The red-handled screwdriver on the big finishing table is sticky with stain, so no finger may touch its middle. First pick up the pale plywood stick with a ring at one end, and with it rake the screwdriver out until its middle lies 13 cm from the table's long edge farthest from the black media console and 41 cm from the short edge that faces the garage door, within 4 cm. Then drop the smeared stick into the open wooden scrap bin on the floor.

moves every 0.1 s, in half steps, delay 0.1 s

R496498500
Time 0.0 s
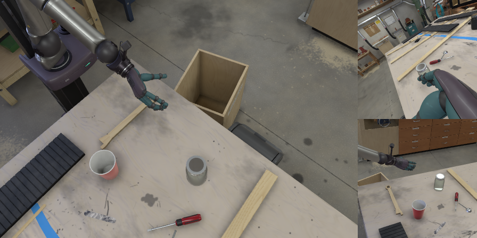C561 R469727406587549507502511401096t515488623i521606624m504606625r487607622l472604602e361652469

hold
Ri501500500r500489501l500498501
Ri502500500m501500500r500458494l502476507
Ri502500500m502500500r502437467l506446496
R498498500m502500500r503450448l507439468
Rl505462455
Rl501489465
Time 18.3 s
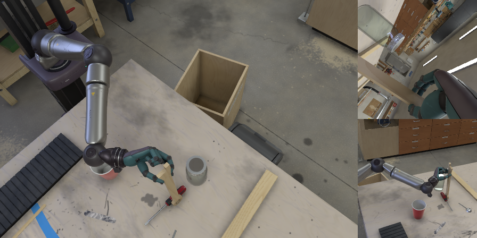C561 R471726328569497428572500569022t516528624i524564625m507564625r490543556l478541551e411709432

R474496543508544506500
R478496543508550504500
R478498545506554504500
R480498547504556502500
R482498549502556502500e523486631
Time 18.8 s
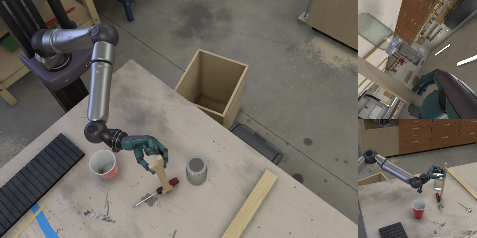C561 R466726335549504413587499549022t516528624i524564625m507564625r490543556l478541551e418701451

R486498551502556502500
R488498551502556500500
R492498552500556500500
R494498554500556500500
R500498554500556500500
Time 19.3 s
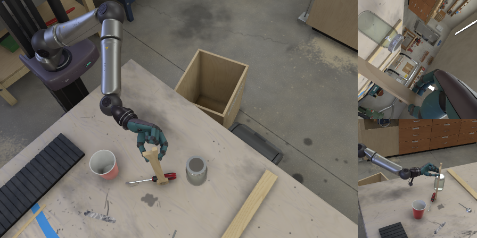C561 R462726344515505401599500515022t516528624i524564625m507564625r490543556l478541551e421699475

R504500556500556500500
R510500556500556500500
R516500559500556500500
R522498563500554500500
R529498569500550500500
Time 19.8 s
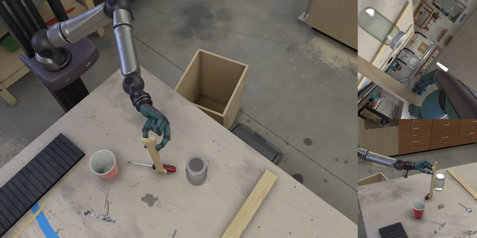C561 R462726354478505403598500478022t516528624i524564625m507564625r490543556l478541551e424711494

R535498575500542498500
R537500579500536500500
R539500581500526498500
R541498578500518500500
R541498578
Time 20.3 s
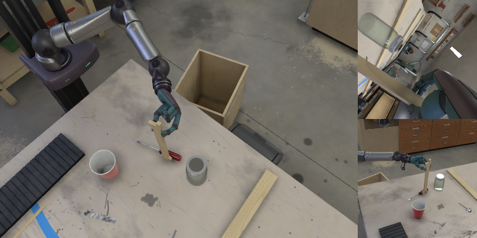C561 R468726368453505412588500453022t516528624i524564625m507564625r490543556l478541551e425724503

R543498576500506500500
R543498576
R541498574
R539498571
R534498563
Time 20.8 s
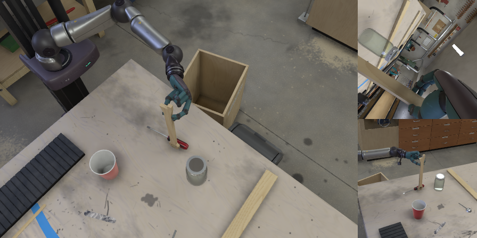C561 R476726382449505414586500449022t516528624i524564625m507564625r490543556l478541551e423727509

R530498555500498500500
R522498543
R515498531
R509498522
hold
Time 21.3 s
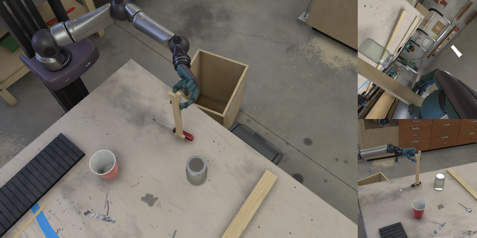C561 R482726393449505414586500449022t516528624i524564625m507564625r490543556l478541551e422727513

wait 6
R496496500
hold
hold
hold
hold
R496498498e498482498
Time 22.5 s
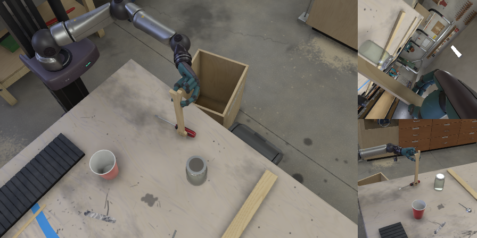C561 R483726394449505414586500449022t516528624i524564625m507564625r490543556l478541551e421727513

Re496462496
Re494440492
R496498500e492432490
Re489428486
Re489430482
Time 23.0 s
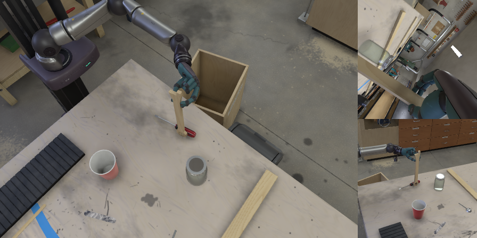C561 R483726394449505414586500449022t516528624i524564625m507564625r490543556l478541551e420720513

Re487426476
Re487428472
Re487428466
R496496498e487438468
R494492492e489452472
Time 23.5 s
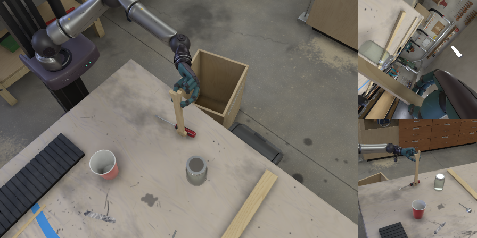C561 R483726394449505414586500449022t516528624i524564625m507564625r490543556l478541551e418706509

R489484486
R483472477
R481454477502498500500
R483436483504494500500
R494426504508490500500
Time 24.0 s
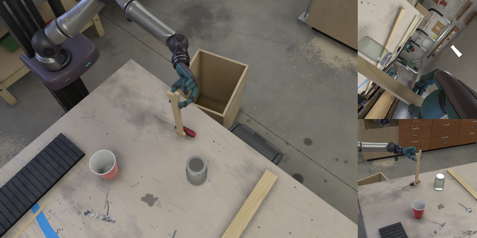C561 R481722391450506414586500450022t516528624i524564625m507564625r490543556l478541551e416699505

R505426534512484500500
R521440569516478499500
R534460601518474499500
R543478622520470499500
R549490634522468501500
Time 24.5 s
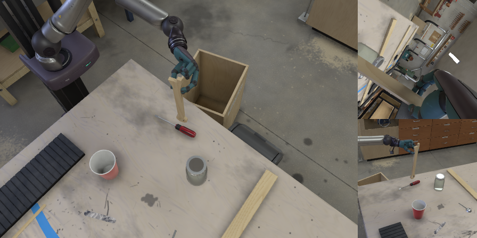C561 R484711400460513409592504461022t516528624i524564625m507564625r490543556l478541551e408686506

R549496640524466501500
R552500642524466501500
R552502644524466499500
R552502644524466499500
R551508640524468499500
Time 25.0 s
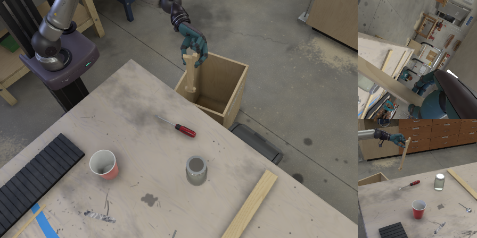C561 R496711427481527406598508482022t516528624i524564625m507564625r490543556l478541551e398677510

R549516634522468501500
R545536624522470501500
R540556615520472499500
R536580601518476499500
R532602591516478499500
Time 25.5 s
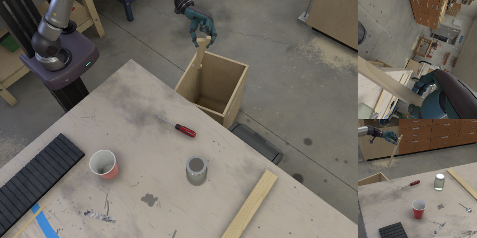C561 R506718451500540409599509504022t516528624i524564625m507564625r490543556l478541551e393674512

R529616585516478499500
R527622581514480499500
R527624579514480499500
R527626577514480501500
R527626579516480501500
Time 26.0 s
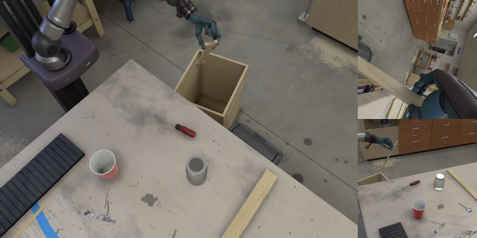C561 R513740467512549413598508518022t516528624i524564625m507564625r490543556l478541551e396681517

R527624579516480499500
R527624579516480499500
R529624579514478499500
R529626577514478499500
R527626577514480499500
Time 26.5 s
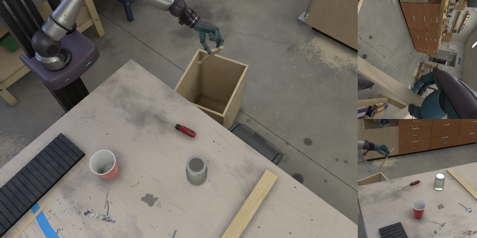C561 R519765483523557421595506532022t516528624i524564625m507564625r490543556l478541551e402692523

R527626577516480499500
R527624577516480499500
R529626577514480499500
R527626575514480499500
R525630569512482500500
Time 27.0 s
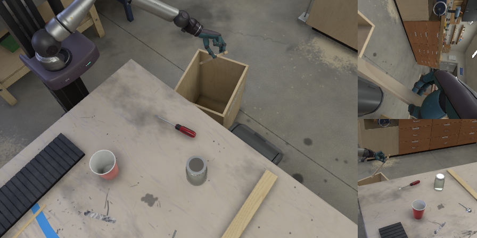C561 R526789498532564430590503544022t516528624i524564625m507564625r490543556l478541551e408707527

R520632559512484500500
R516638543510488500500
R509642530506490500500
R503648518504494500500
R500650508
